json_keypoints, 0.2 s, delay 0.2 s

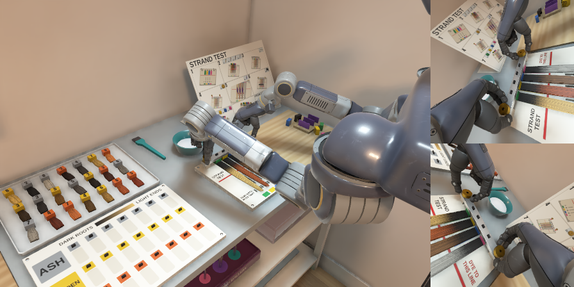R 582 -155 57, -1 -2 -100, 88 48 -1, 29, tips 15 25 124, 24 69 126, 6 68 125, -10 41 61, -22 40 55. L 583 25 56, -1 -1 -100, -70 72 0, 27, tips 17 -25 124, 24 -66 125, 6 -67 125, -9 -42 56, -22 -41 51. Base. Camera -44 627 692, 58 -59 -56, -70 -72 3
{"right": {"points": [582.5, -153.0, 177.0, 560.3, -166.7, 57.4, 603.0, -143.4, 56.7], "thumb": [14.5, 24.6, 124.1], "index": [24.1, 68.6, 125.9], "middle": [5.9, 68.0, 124.9], "ring": [-10.2, 40.6, 61.1], "little": [-21.5, 39.7, 55.1]}, "left": {"points": [583.2, 25.7, 176.3, 566.3, 41.8, 56.3, 599.0, 8.0, 56.4], "thumb": [17.2, -24.7, 124.5], "index": [23.9, -66.3, 125.4], "middle": [6.4, -67.2, 125.4], "ring": [-9.2, -41.5, 56.2], "little": [-21.6, -41.4, 51.1]}, "base": [0.0, 0.0, 0.000]}

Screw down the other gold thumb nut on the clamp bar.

{"right": {"points": [582.8, -153.6, 176.9, 576.0, -178.0, 57.1, 588.6, -131.1, 56.7], "thumb": [14.9, 24.8, 124.0], "index": [24.1, 68.2, 125.1], "middle": [5.8, 67.5, 124.8], "ring": [-10.2, 40.6, 63.1], "little": [-21.0, 39.6, 58.0]}, "left": {"points": [584.0, 25.5, 177.0, 559.3, 24.8, 57.2, 606.6, 25.1, 56.8], "thumb": [15.0, -25.8, 124.5], "index": [23.9, -68.3, 125.4], "middle": [6.4, -68.2, 125.4], "ring": [-10.2, -40.5, 62.2], "little": [-21.6, -39.4, 57.5]}, "base": [-0.2, 0.1, 0.000]}
